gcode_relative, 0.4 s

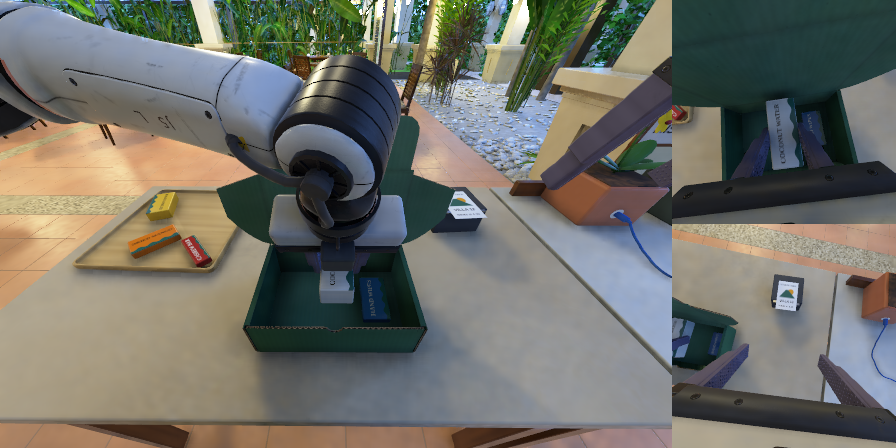R 438 -279 274, 35 6 -93, 18 -98 0, 128. L 387 44 117, 39 6 -92, 14 -99 -1, 50. Base. Head 8 40. Camera 154 12 399, 76 11 -64, 14 -99 0

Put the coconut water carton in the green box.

T2 G91 G1 X-0.3 Y0.0 Z-60.3 A0.0 B0.0 C0.0 S41.6
